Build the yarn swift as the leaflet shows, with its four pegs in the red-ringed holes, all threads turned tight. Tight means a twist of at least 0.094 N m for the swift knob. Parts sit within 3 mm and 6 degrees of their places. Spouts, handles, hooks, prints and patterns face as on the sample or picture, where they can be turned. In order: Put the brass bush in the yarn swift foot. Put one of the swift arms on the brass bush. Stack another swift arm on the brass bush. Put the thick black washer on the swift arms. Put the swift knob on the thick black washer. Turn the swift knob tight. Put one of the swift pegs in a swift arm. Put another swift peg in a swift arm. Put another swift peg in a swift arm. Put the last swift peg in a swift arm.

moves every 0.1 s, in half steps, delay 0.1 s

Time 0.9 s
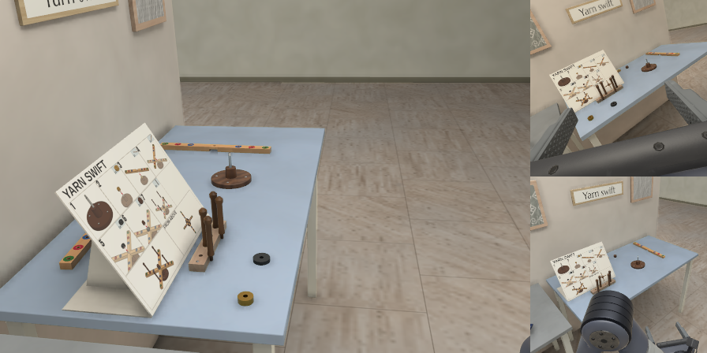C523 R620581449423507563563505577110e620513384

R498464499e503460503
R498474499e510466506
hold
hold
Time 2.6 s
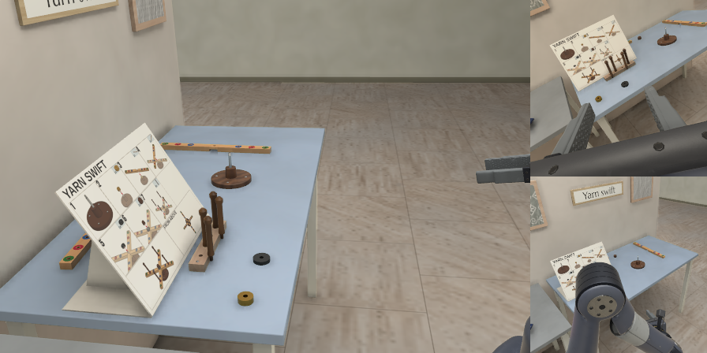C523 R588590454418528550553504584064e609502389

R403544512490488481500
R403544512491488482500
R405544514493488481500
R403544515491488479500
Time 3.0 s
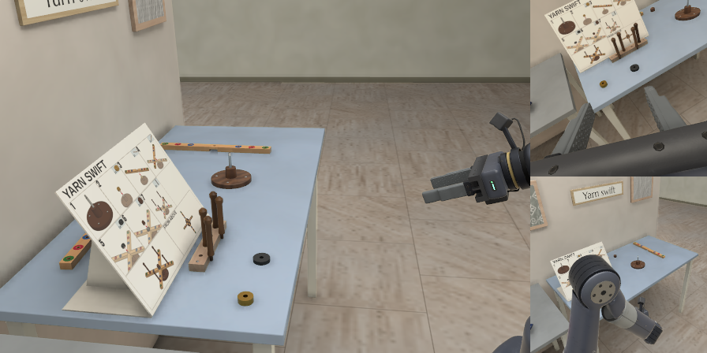C523 R567600457419543540546503589064e601502394

R402544514493488481500
R405544514493488481500
R405544514493488481500
R405544514496488481500
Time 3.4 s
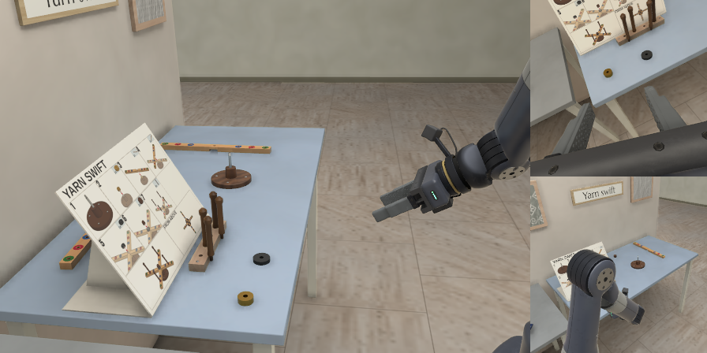C523 R546610460423557530538503593064e591504400

R406546515496490481500
R406548515496490481500
R406550515496488481500
R406550515497490482500
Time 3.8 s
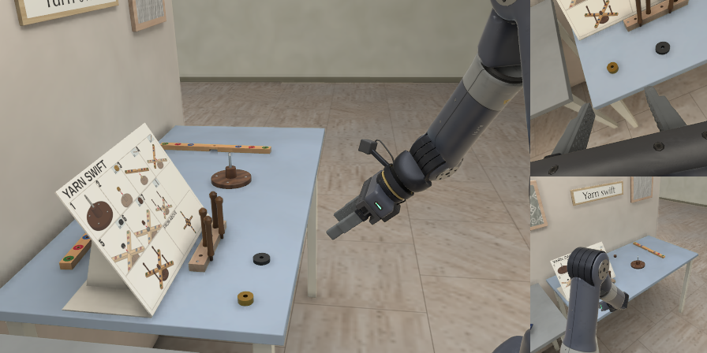C523 R522621464432570520529501596064e575510410

R409552515496490483500
R412554515496490483500
R416558513497490485500
R420562511499492486500
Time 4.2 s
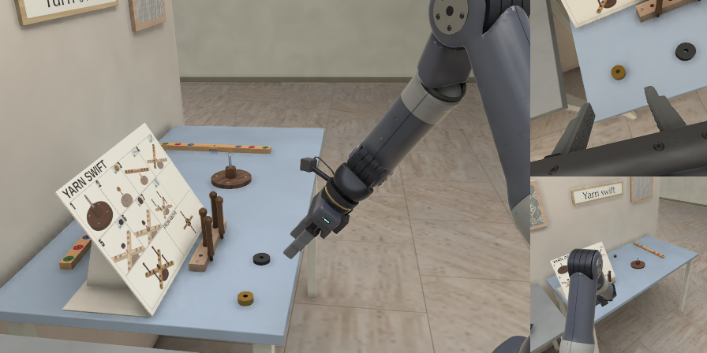C523 R505632467439578513522501598064e564517416

R433564511499494489500
R445564509499496492500
R466550506
R483532501
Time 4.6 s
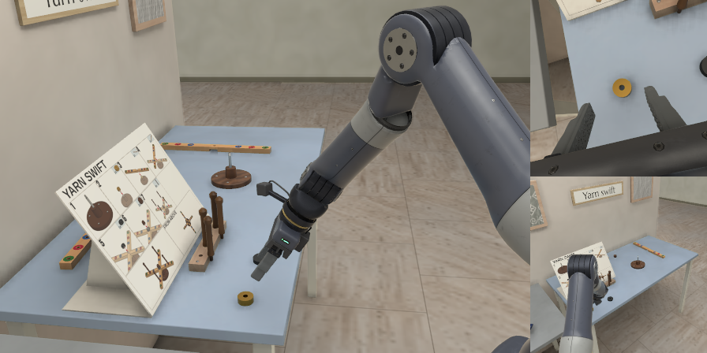C523 R489646469446584509517500599064e550530423

hold
R503502500
R503498500
hold
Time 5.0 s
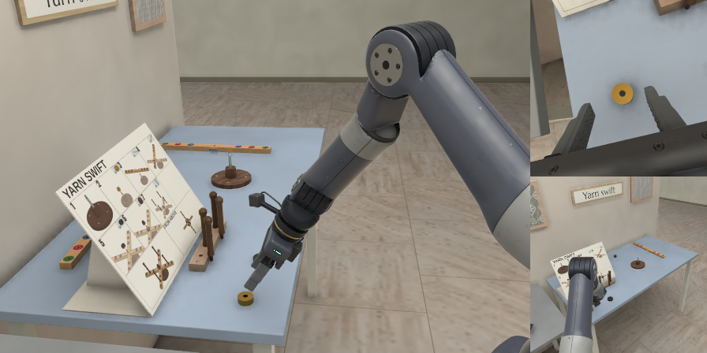C523 R487650470447584509517500599064e548533424

hold
hold
hold
R504496498
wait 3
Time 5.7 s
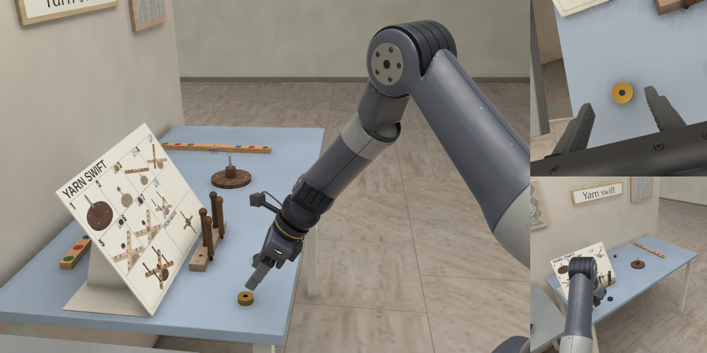C523 R487650470446584509517500599064e548533424

R497510500
R493522502
R486536504
R483544504
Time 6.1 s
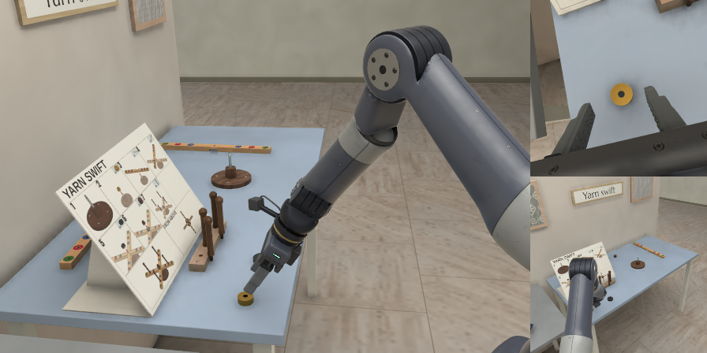C523 R486654470446584509517500599064e547535425

R485540503
R490530502
R492524501
R494520500
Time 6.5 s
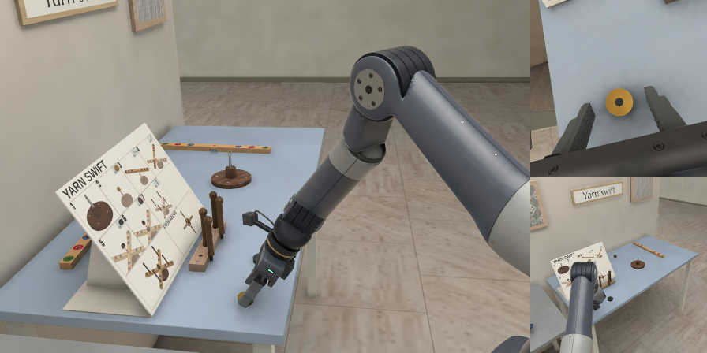C523 R483662471447584509517500599064e543542428

R497510500
hold
hold
R501498498503500500465
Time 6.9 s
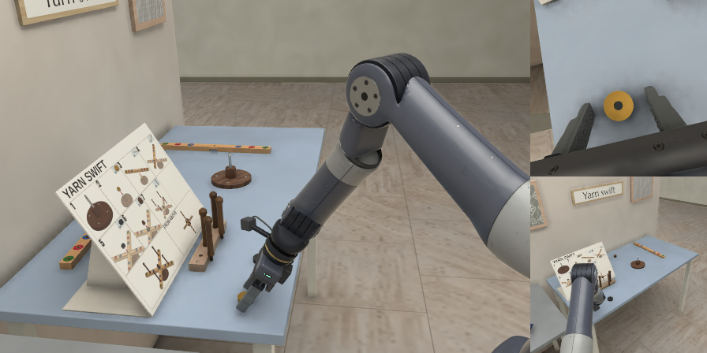C523 R482664471446584509517500599064e542545429

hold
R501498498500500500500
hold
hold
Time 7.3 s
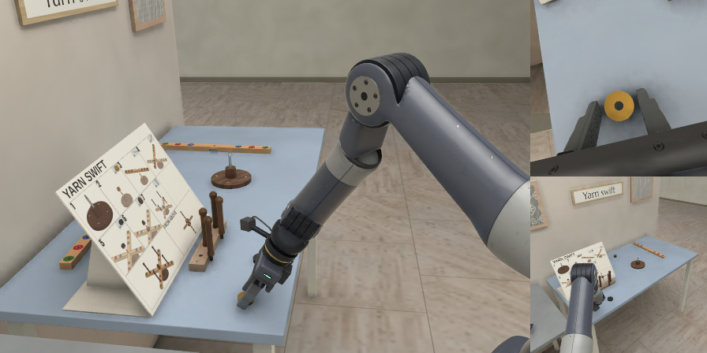C523 R482664471447584510517500599041e542545429

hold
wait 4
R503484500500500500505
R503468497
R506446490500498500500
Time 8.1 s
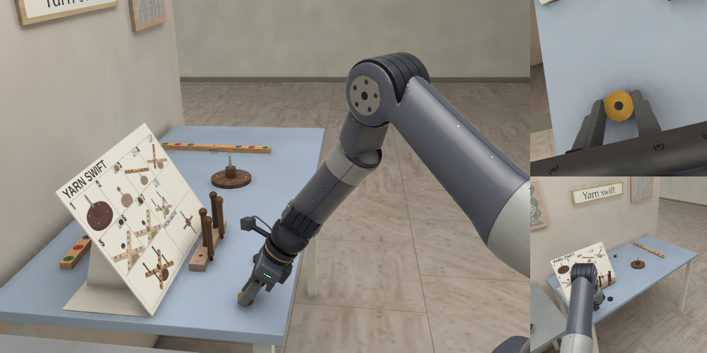C523 R482663471447584509517500599033e542544428

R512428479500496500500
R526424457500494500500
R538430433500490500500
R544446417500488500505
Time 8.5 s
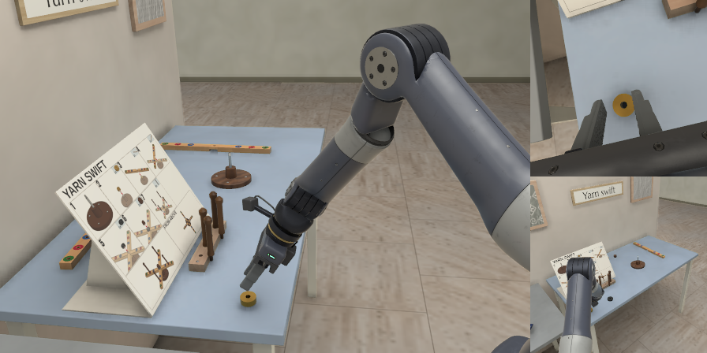C523 R485649466446584508514499599031e547532422

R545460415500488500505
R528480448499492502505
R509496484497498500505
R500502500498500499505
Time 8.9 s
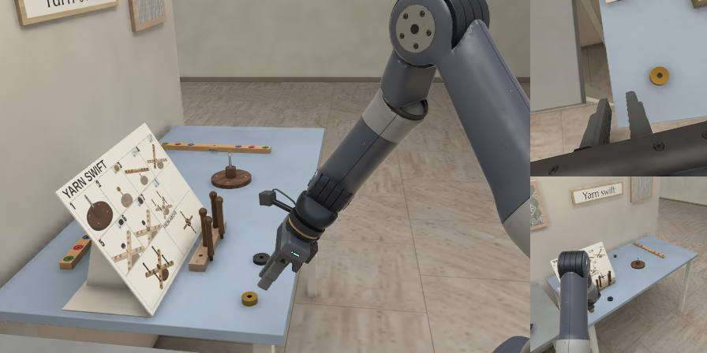C523 R493641451445584505507499600021e553520413

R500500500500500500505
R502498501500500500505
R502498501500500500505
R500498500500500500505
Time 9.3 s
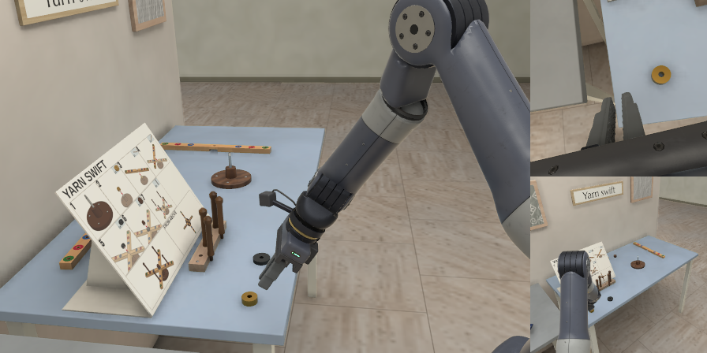C523 R493641451446584504507500600011e553520413

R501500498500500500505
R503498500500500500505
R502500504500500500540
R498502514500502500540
